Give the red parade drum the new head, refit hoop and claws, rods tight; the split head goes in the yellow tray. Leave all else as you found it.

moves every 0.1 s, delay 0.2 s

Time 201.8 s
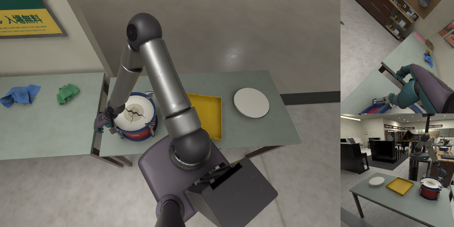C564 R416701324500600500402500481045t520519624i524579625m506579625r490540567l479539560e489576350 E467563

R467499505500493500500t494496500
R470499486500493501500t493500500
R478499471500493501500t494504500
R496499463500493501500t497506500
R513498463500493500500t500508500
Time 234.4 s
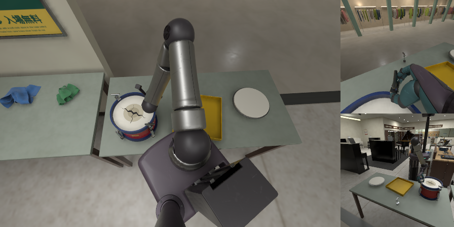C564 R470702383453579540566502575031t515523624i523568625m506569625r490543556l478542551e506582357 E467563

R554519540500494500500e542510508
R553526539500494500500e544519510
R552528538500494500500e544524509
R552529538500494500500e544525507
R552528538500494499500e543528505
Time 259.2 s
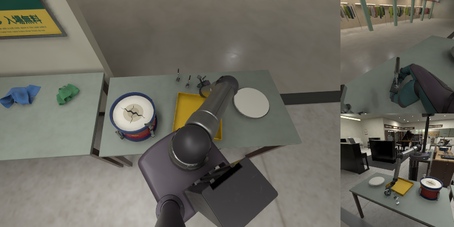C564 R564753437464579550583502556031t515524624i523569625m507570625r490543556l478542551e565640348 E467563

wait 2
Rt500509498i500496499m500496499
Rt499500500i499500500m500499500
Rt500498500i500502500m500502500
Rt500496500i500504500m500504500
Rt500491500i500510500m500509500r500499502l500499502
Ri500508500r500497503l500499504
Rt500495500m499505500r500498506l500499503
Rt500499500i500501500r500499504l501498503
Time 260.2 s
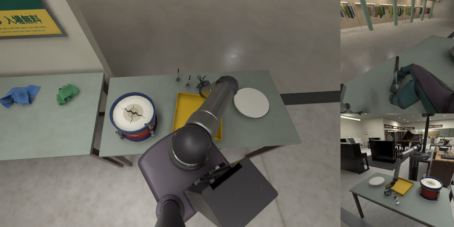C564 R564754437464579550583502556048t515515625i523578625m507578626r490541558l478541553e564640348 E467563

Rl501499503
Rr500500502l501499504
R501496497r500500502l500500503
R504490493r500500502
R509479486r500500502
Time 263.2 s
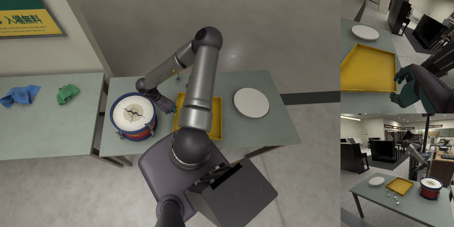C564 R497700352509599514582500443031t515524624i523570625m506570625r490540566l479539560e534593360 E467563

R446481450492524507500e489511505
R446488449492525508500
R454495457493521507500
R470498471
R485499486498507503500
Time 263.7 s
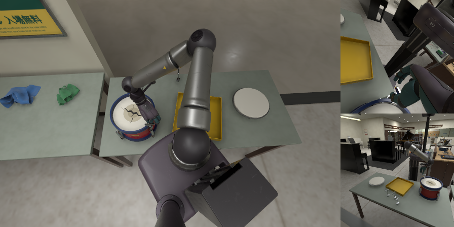C564 R476693332502600502560500420031t515524624i523570625m506570625r490540566l479539560e530597362 E467563

hold
R498500498
hold
R499502499
R498511499500504500500
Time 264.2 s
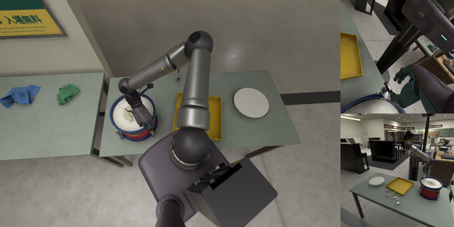C564 R472693329500600500555500416031t515524624i523570625m506570625r490540566l479539560e529598362 E467563

R497521499500507500500
R498524500500507500500
R499521500500502501500
R501513499500488501500
R501507498500473501500
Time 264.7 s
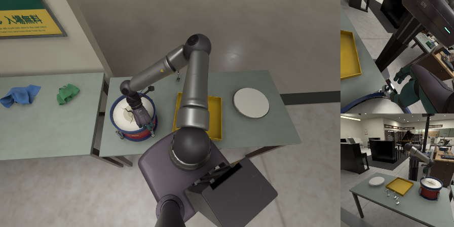C564 R471700329500600500550500413031t515524624i523570625m506570625r490540566l479539560e528602363 E467563

R501502498500462500500e468501502
R501500498500459500500
R502499499500459499500
R502499499500461500500
R502500499500463500500
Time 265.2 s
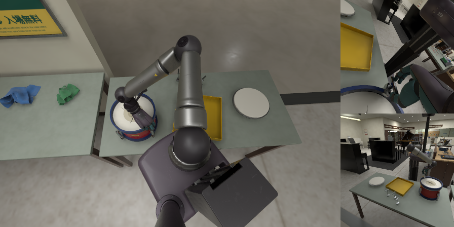C564 R472701328499600499583500444031t516524624i523570625m506570625r490540566l479539560e517603364 E467563

R502500499501464500500t497501500i501500500
R502500500501464500500t495506499i501497500m500498500r500500499l500500499e475495496
R503500500501465500500t495509498i501496499m500497499r500500498l500500498
R505500497500475500500t495506499i501497500m500499500l500500499
R509499493t496498500i501502500m500505500r500500501
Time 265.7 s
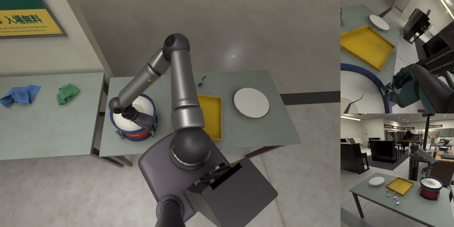C564 R472701328500600499599500490031t519524624i522571625m506568625r490540565l479539559e507600363 E467563

R515499488t497492500i501506500m500508501l500500501
R522499486t498492500
R531499489t497491500i500506500m500506500e518497501
R537499496t497494500i500504500m500504500e527495501
R535499510500502500500t497497500e533492500
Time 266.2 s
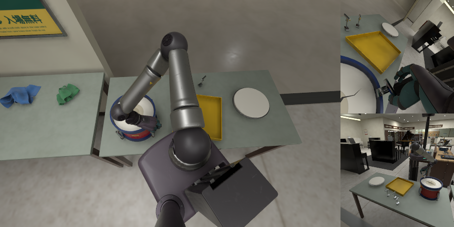C564 R478701325500600499600500502048t517514624i524577625m506576625r490540566l478539559e508598362 E467563

R526499523500504499500e532491500
R507500531500505500500t499505500
R491500531500506500500t502507500
R475500521501507500500t506508500
R466500508501507500500t509503501
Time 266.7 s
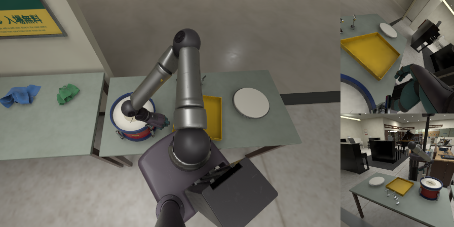C564 R486701332500600499600500498051t507513624i524579625m506579625r490540566l478539559e518596363 E467563

R466500489500507500500t508498501
R473500474500506500500t505496501
R490500464500506500500t501495501e483511501
R507499463500506500500t498495500
R524499473500506500500t496495500
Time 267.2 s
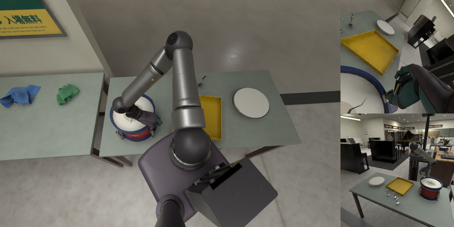C564 R475701329500600500599500489047t521517625i524579625m506579625r490540566l478539559e509599362 E467563

R533499487500506500500t494497500
R534499505500506500500t494501500
R527499520500506500500t495504500
R512500529500506500500t498507499
R496500533500506500500t501507500e515499500
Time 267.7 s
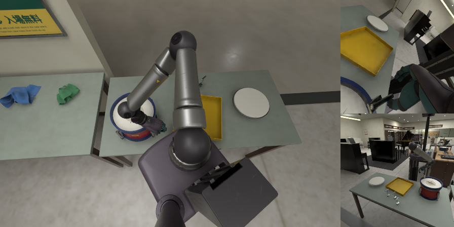C564 R485701325500600500598500481056t512508624i524579625m506579625r490540566l478539559e517597363 E467563

R480500526500506500500t505507500
R468500515500506500500t508503500
R465500496500506500500t507497501
R469500479500506500500t504494501
R484500467500506500500t501493501
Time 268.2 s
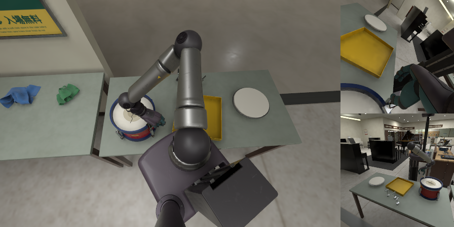C564 R479701332500600499596500473043t516521624i524579625m506579625r490540566l478539559e516598363 E467563

R501499462500506500500t499493500
R519499469500506500500t496495500e508502501
R531499481500505500500t495498500e523498501
R534499499500505500500t495501500e533495500
R531499515500506500500t496504500
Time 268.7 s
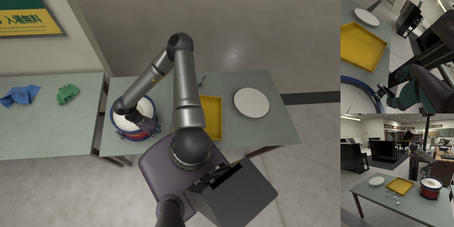C564 R479701321500600499594500465055t518509625i524579625m506579625r490540566l478539559e514600363 E467563

R517499527500506500500t498506500
R502500533500506500500t501507500
R484500529500506500500t504507500
R471500520501506500500t507503500
R465500502501506500500t507498500
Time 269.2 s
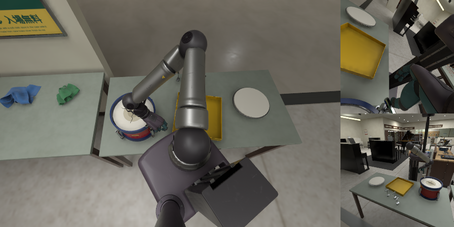C564 R484700329500600499591500458045t510519624i524579625m506579625r490540566l478539559e523597363 E467563

R466500485500506500500t505494501
R478500470500506500500t501492501e478511502
R494500463500506500500t498493501e490509502
R513499466500506501500t496495500
R527499476500506501500t495498500
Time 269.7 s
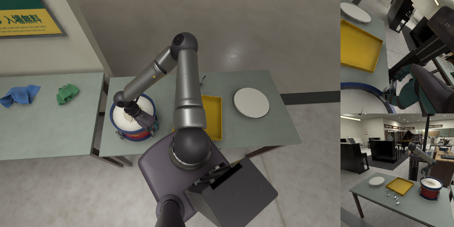C564 R474701324500600500587499451051t520514625i524579625m506579625r490540566l478539559e515601363 E467563

R533499493500506500500t495501500
R533499509500506500500t496504500
R522499524500506500500t498506499
R508499532500506500500t501508500
R490500531500506500500t504507500
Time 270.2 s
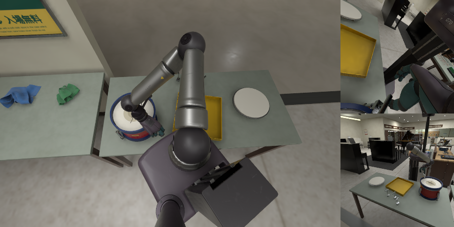C564 R484701322500600500583500444054t510510624i524579625m506579625r490540566l478539559e525598363 E467563

R475500525500506500500t507503500
R465501508500506500500t507498500e479512504
R464500491500506500500t505494501
R473500475500506500500t501492501
R487499465500505500500t498493501
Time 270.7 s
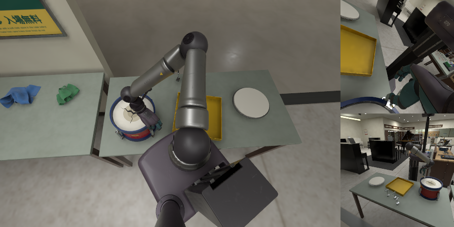C564 R476701329500600499578500437044t519520624i524579625m506579625r490540566l478539559e522600363 E467563

R506499465500504500500t495494500
R522499472t496498500
R527499488t498501500
R524498501t499502500
R515489505
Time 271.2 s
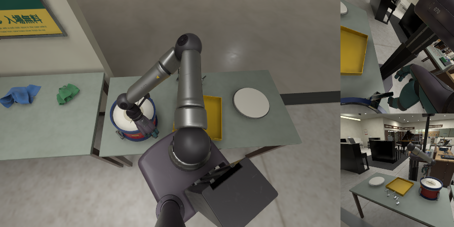C564 R478701318500600500574500433052t515512624i524579625m506579625r490540566l478539559e521600364 E467563

R507480503e514487496
R502480500
R500487499
hold
hold
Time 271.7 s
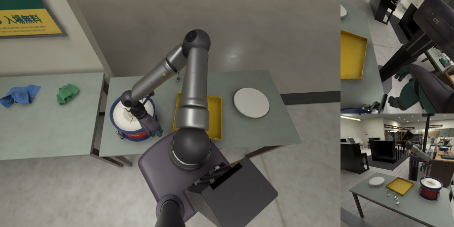C564 R481695319500600500574500433050t515514624i524579625m506579625r490540566l478539559e526596362 E467563

hold
hold
R487500501509500495500
R474502503518500490500
R463503505525501485500
R461505505528501483500
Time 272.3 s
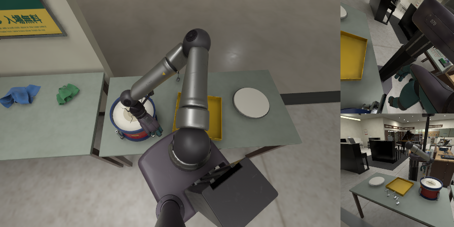C564 R479695319502600504574501433050t515514624i524579625m506579625r490540566l478539559e519595362 E467563

R468509506527501483500
R477514506526501483500e425514482
R490521507523501484500e437522482
R500526507520502485500
R507526509514501489500
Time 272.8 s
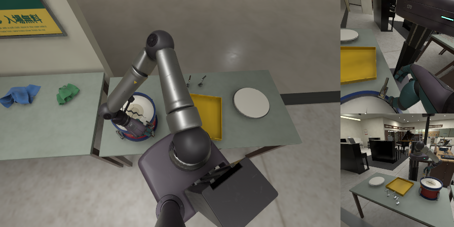C564 R468698324525589538574507433050t515514624i524579625m506579625r490540566l478539559e487597357 E467563

R509523510508501494500
R510519511
R509517510501501500500t500505500i500495500m500495500
R508513508
R506509506t500505500i500495500m500495500
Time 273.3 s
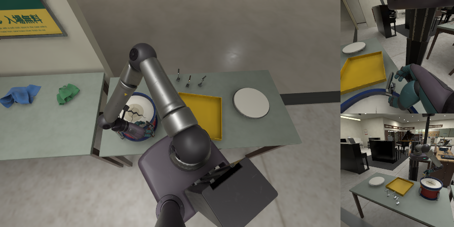C564 R470707328536578550574508434050t515514624i524579625m506579625r490540566l478539559e479605354 E467563

Rt500504500i500496500m500495500
R502502501t500504500i500496500m500495500
Rt500504500i500496500m500495500
Rt500504500i500496500m500495500
R501500500t500499500i500496500m500501500
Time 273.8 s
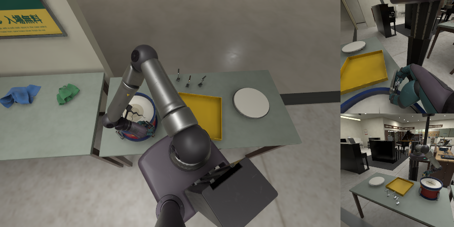C564 R472711330536578550574509433035t515521625i524571625m506570625r490540566l478539559e479606355 E467563

Rt500502500i500501500m500499500
Rt500509498i500498499m500496498r500500499
Rt501516497i499495499m500492498r500500497l501500497
Rt501518495i499492498m500491497
Rt501517496m500491497r500500497
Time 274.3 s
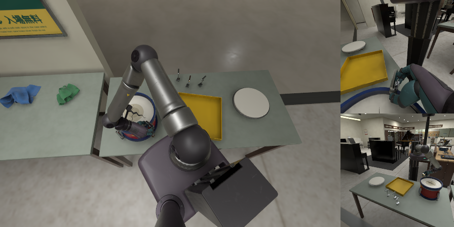C564 R471711330536579550574509433032t515522624i524569625m506569625r490540566l478539559e479606355 E467563

Rt501517496i499492498m499490497r500500497l501501498
R502500500r500500497l501501498
Rr500500497l500500498
Rr500500497l500500498
hold
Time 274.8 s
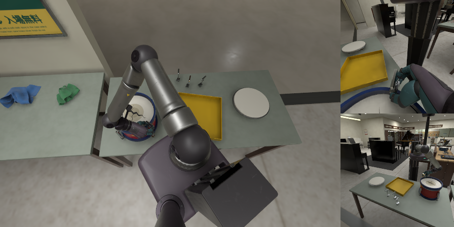C564 R472711330536579550574508433031t515523624i523568625m506569625r490540560l479540554e479606355 E467563

Rm500491497r500501498l500501498
hold
R501499500499500499500
R501498500497500497500r499501499l500501499
R501497500496500496500
R501496500496500496500
R501494499r500501499
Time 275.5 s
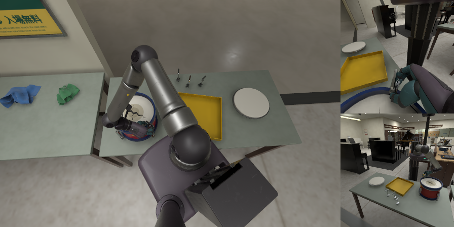C564 R472710330538579548574505433031t515523624i523569625m506569625r490542557l478542551e479607355 E467563

R502490499
R502484500
R502478500
R501478500
R501484499
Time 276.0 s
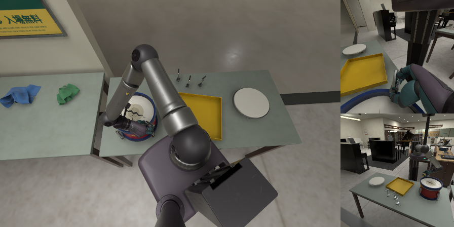C564 R472706330540579546574502433031t515523624i523569625m506569625r490542556l478542551e480604355 E467563

hold
hold
hold
hold
R519496514500494500500e514493505
R537494529500489500500e527484508
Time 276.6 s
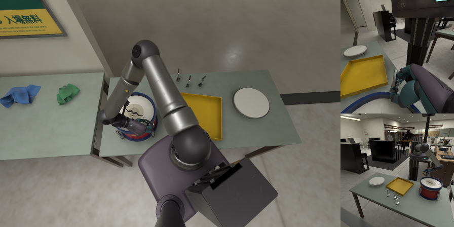C564 R472702330540579546574502433031t515523624i523569625m506569625r490542556l478542551e481601355 E467563

R553495541500484500500e537479510
R558499545500483500500e539479509
R559505545500482500500e539483508
R558509545500482499500
R558512545500482499500
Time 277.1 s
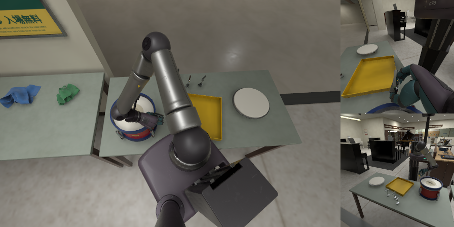C564 R489702345530579553585502448031t515523624i523569625m506569625r490542556l478542551e494594358 E467563

R558514545500482500500
R558515545500482500500
R558515545500482500500e537495504
R558515545500482500500
R558515544500482500500
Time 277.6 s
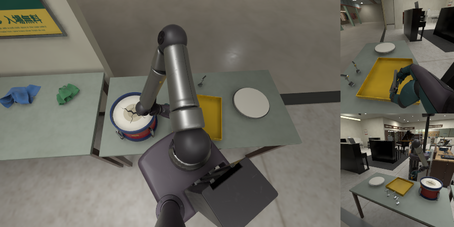C564 R511707363517579559596502471031t515523624i523569625m506569625r490542556l478542551e508590360 E467563

R558516545500482500500
R558516545500482500500
R558515546500482500500
R558515545501483500500
R558515546501482500500
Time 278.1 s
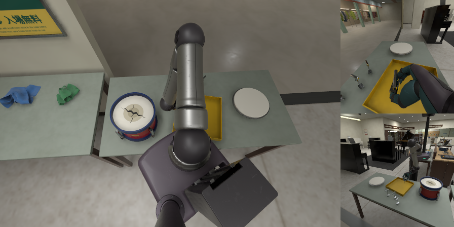C564 R533714382501579561600502495031t515523624i523569625m506569625r490542556l478542551e522590361 E467563

R558515546501482500500e543511497
R558515546500482500500e545512495
R558515546500482500500
R558517546500482500500
R558518546500483499500
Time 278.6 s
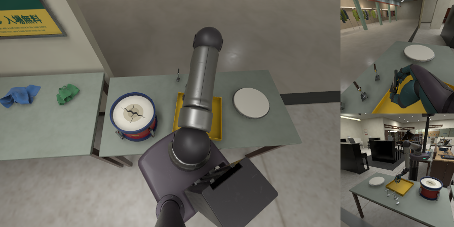C564 R555721401486579560598502520031t515523624i523569625m506569625r490542556l478542551e538594359 E467563

R557521546501483499500
R555523545501483500500
R554526544501483500500
R552527542500484500500t500517496r500501499
R546529536500486500500
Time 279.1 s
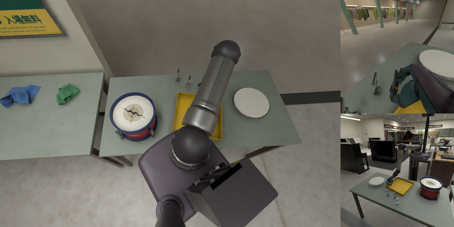C564 R577730419472579555590502543031t515523624i523569625m506569625r490542556l478542551e557606355 E467563

R539531529500489499500
R528534519501493499500
R517536511
R508536505
R503533502
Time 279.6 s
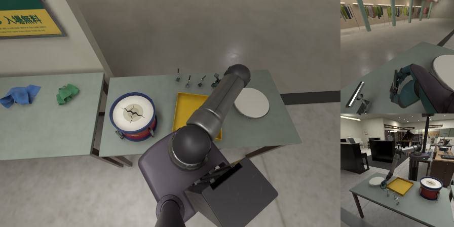C564 R590743430465579550583502556031t515523624i523568625m506569625r490543556l478542551e570627347 E467563

R501526501
R500517500
R500509500
hold
R499501499
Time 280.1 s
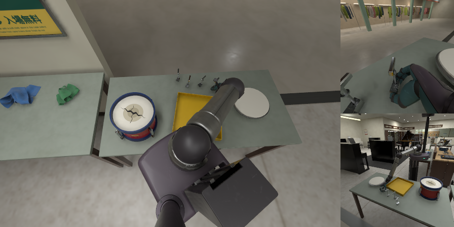C564 R591753431465579550583502556031t515523624i523568625m506569625r490543556l478542551e569640344 E467563

hold
hold
Rt500513497i500494499m500493498
Rt500504499i500498499m500498499
Rt500499500i500501500m500501500
Rt500497500i500503500m500503500
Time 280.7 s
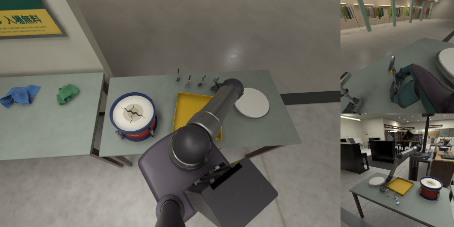C564 R591754431465579551583501556031t515522624i524568625m506569625r490543556l478542551e569640344 E467563

Rt500495500i500505500m500505500
Rt500491500i500510500m500510500r500498504l501498502
Rt500494500i500508500m500510500l501497503
Rt500497500m500508500r500498507l500499504
Rl500499504
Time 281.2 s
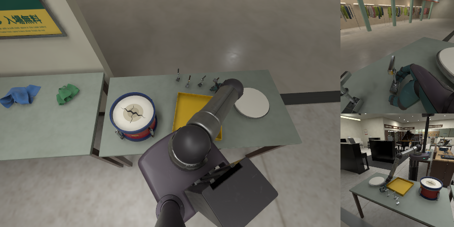C564 R591754431465579550583501556050t515514624i524578625m506579625r490541559l479540553e569640344 E467563

Rt500501500m500502500r500500504
R500498499m500499500r500500502
R502494496m500497500r500500502l500500502
R505487492r500500502
R511475484
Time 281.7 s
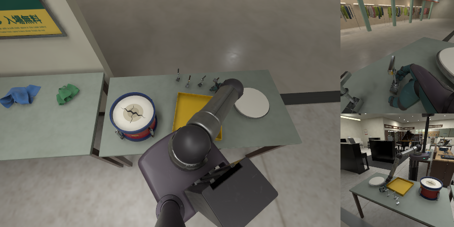C564 R591754430465579550583501556051t515514624i524579625m506581625r490540565l478539557e569640344 E467563

R515465477l501500501
R519455471
R517450468t500505500i500495500m500495500
R503448469498501500500i500490500
R484450470495502500500i500495500m500495500
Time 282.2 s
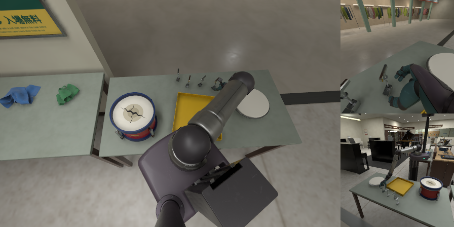C564 R597740422465579551583501556048t515516624i524578625m506578625r490540566l479539559e576623342 E467563

R464456472492503500500t500504500i500496500m500495500e471431517
R450464471491504500500t500504500m500495500e456438524
R442473470490505500500t500504500m500497500
R438480468489506500500t500503499i500499500
R436484467488507500500t500499500i500501500
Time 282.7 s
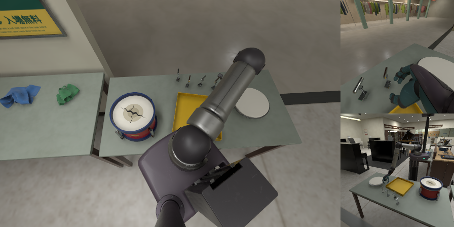C564 R585724410467583545586506551033t515522624i524571625m506570625r490540566l479539559e566597348 E467563

R435485467488507500500t500505499i500498500m500497499r500500499
R435485467488507500500t501511498i499495499m500494498r500500497l500500498
R435486467488506501500t501516497i499493499m500493498l501500497
R435486467488506501500t500496501i500502501m500503501r500500501l500500501
R435486467489506501500t499490502l500500502
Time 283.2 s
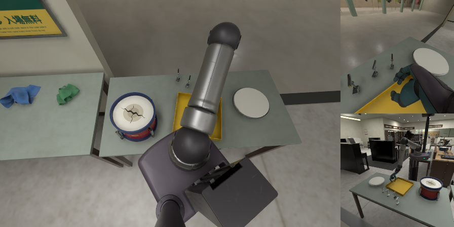C564 R560718397471589534590514541017t516533622i523566624m506565623r490540564l479539557e540583355 E467563

R435486467489506501500
R436486467489506502500i500501500
R436486467488506502500
R436486467488507502500
R436486467489507502500
